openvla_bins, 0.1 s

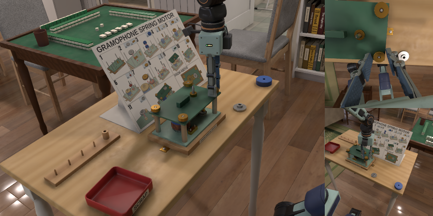R 157 -66 1002, 10 84 53, 33 -53 78, 37. Camera 611, -10 -84 -53

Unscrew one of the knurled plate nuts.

128 128 128 133 167 152 68
